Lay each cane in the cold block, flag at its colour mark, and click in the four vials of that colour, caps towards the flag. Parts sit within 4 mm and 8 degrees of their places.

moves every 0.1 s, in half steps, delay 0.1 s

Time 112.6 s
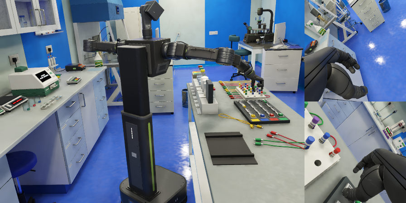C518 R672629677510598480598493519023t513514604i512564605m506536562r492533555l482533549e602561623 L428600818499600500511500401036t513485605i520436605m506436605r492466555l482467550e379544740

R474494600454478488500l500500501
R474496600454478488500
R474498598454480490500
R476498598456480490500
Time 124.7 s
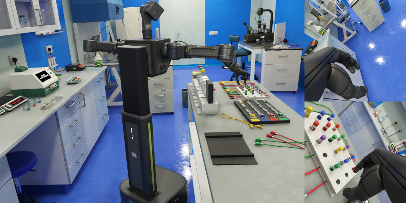C518 R653619700515596479593493537023t512515605i512564605m505537562r492534555l482533549e607555633 L428600818499600500511500401036t513485605i520436605m506436605r492466555l482467550e379544740

R541466650460466484500
R541466650460466484500e513488672
R539470646462468486500
R534490624470474488500
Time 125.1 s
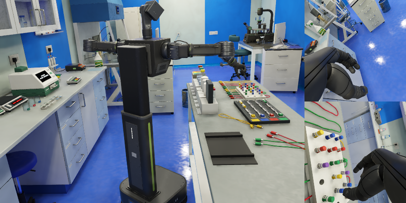C518 R660614723527588462584497554023t512515605i512564605m505537562r492534555l482533549e610554659 L428600818499600500511500401036t513485605i520436605m506436605r492466555l482467550e379544740

R526510594480482492500
R516518556490490494500
hold
hold
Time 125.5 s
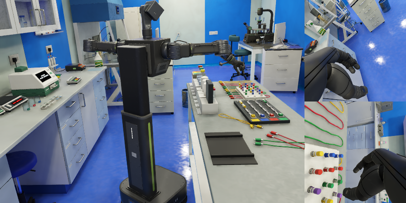C518 R664614737534583455579501561023t512515605i512564605m505537562r492534555l482533549e608555673 L428600818500600500511500401036t513485605i520436605m506436605r492466555l482467550e379544740

hold
hold
hold
hold
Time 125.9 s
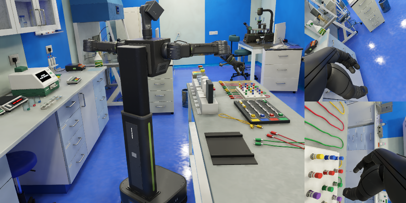C518 R665615738535582455578500562023t512515605i512564605m505537562r492534555l482533549e608556674 L428600818500600500511500401036t513485605i520436605m506436605r492466555l482467550e379544740

R500500498
R500504498 L500504498
R500516498e500516504 L500516496e500518502
R500534498e500534504 L500534498e500536502
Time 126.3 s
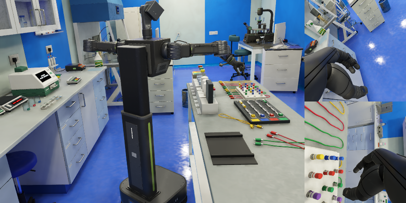C518 R665615738536582455579500562023t512515605i512564605m505537562r492534555l482533549e608556674 L428600818500600500511500401036t513485605i520436605m506436605r492466555l482467550e379544740

R498554498e500554502 L500554498e500554502
R500566498e500566502 L500566498e500564502
R500572498e498570504 L500572498e500566502
R500570498e500568502 L498568498e500566502
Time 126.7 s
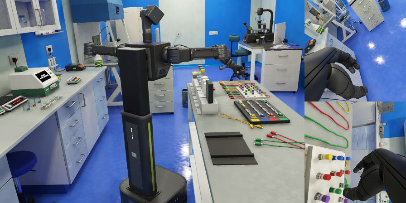C518 R665625738535582455579500562023t512515605i512564605m505537562r492534555l482533549e608565674 L428610818500600500511500401036t513485605i520436605m506436605r492466555l482467550e379553740

R498558496e500562500 L498556498e500564500
R498538496e500544500 L498536498e502548502
hold
L500506496
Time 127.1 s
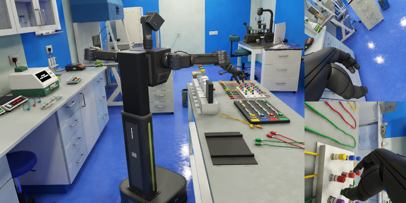C518 R665632738536582455579500562023t512515605i512564605m505537562r492534555l482533549e608573674 L428617818500600500511500401036t513485605i520436605m506436605r492466555l482467550e379561740

hold
R500500498
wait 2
R500514498t500505500i500496500
R500528498498500500500t500511500i500491500
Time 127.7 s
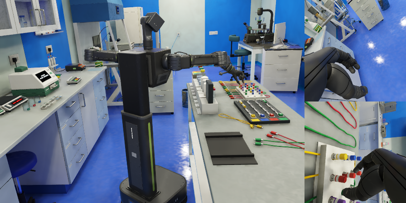C518 R665632738535582455579500562023t512515605i512564605m505537562r492534555l482533549e608573674 L428617818500600500511500401036t513485605i520436605m506436605r492466555l482467550e379561739

R500534496t500513500i500488500
R500532496t500511499i501488500
Rt501505499i501496499
R500510498t500501500i500498500
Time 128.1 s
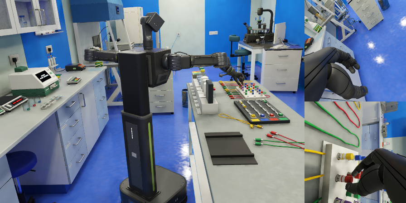C518 R665637738536582454578500562004t512528605i513552606m505537562r492534555l482533549e607575675 L428617818500600500511500401036t513485605i520436605m506436605r492466555l482467550e379561739

Rt501502499i501497499
R500504498t501507498i501492498m500500498r500500498l500500499
Rm500500497l500500498
Rr500500497
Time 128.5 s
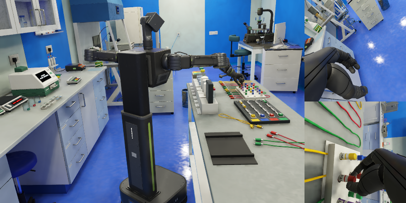C518 R665638738536582454579500562003t512528604i513550605m505537560r492534554l482533548e607576676 L428617818500600500511500401036t513485605i520436605m506436605r492466555l482467550e379561740

Rm500500497l500500498
Rt502507498r500500498l500500498
R500496496m500500497r500500498
R500474498
R500444494502500500500m500500497r500500498l500501498
R500414476512506502500
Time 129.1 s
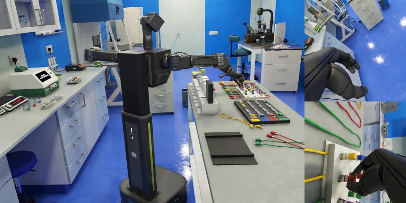C518 R665637738536582454578500562003t512528604i513550605m505537557r492534551l482533546e607576676 L428617818500600500511500401036t513485605i520436605m506436605r492466555l482467550e379561740

R500400448522512506500
R500420410532520510500t501506498m500500499r500501499e516464386
R502450380540524514500e511478358
R502476360544528516500e499488340
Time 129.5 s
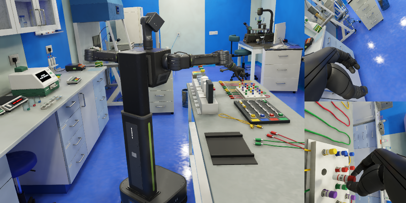C518 R665625732532586460581497558003t513528604i513550605m505537555r492534550l482534544e609570665 L428617818500600500511500401036t513485605i520436605m506436605r492466555l482467550e379561739

R503492350546528516500
R501498346546530516500r499501499
R501502346546530516500
R499502346546530516500
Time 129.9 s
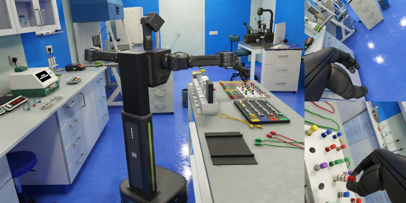C518 R665622709519596480590491543003t513528604i513550605m505537554r492535549l482534544e607569635 L428617818500600500511500401036t513485605i520436605m506436605r492466555l482467550e379561740

R501502346544528516500
R499500346544528516500
R499502346544528516500
R499502346546528516500
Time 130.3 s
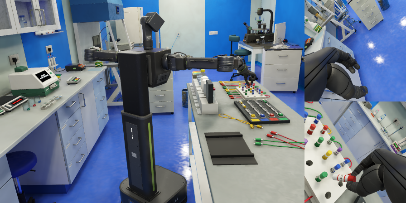C518 R665623686509600502596491526003t513528604i513550605m505537554r491535548l482534544e597571613 L428617817500600500511500401036t513485605i520436605m506436605r492466555l482467550e379561740

R499502346546528514500
R499504346546530514500e412508410
R499510352544530514500e414514422
R498532374540526514500
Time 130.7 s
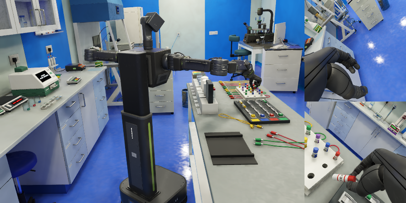C518 R665623667504597522599494512003t513528604i513550605m505537554r491535548l482534544e587571601 L428617817500600500511500401036t513485605i520436605m506436605r492466555l482467550e379561740

R498556404534522512500
R500568438522514508500
R500566468512508504500
R500556486
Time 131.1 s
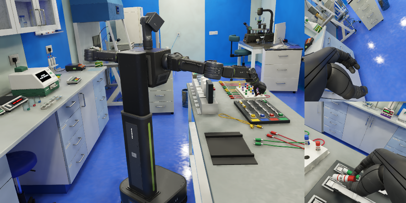C518 R664630651501592540600499499003t513528604i513550605m505537554r491535548l482534544e579573594 L428617817500600500511500401036t513485605i520436605m506436605r492466555l482467550e379561740

R500548496
R498540498
R498532500
R498522500
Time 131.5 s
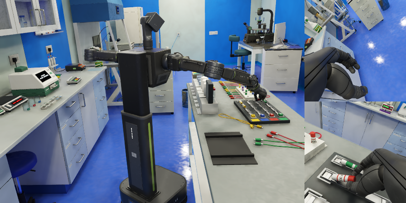C518 R665638649501591542600500497003t513528604i513550605m505537554r491535548l482534544e580573595 L428617817500600500511500401036t513485605i520436605m506436605r492466555l482467550e379561740

hold
hold
hold
hold
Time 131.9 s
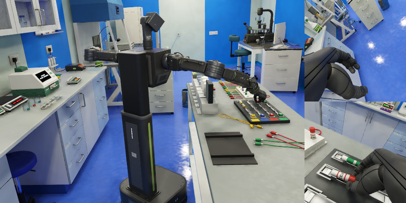C518 R664641649501591542600500498003t513528604i513550605m505537554r491535548l482534544e581573596 L428617817500600500511500401036t513485605i520436605m506436605r492466555l482467550e379561740

Rt501505499i501495499
R500502502t500502500i500498500
Rt500499500i500501500
R500500502t500499500
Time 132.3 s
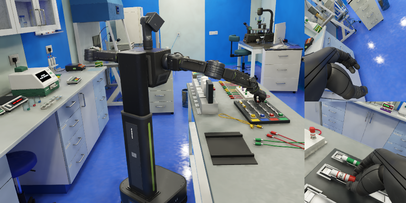C518 R664641649501591542600500498004t513528604i513551605m505537554r491535548l482534544e581573596 L428617817500600500511500401036t513485605i520436605m506436605r492466555l482467550e379561740

R500488504t500498500i500502500
R500478506t500498500i500502500
R500478506t500498500
Rt500498500i499502500m500500502r500500501l500500501
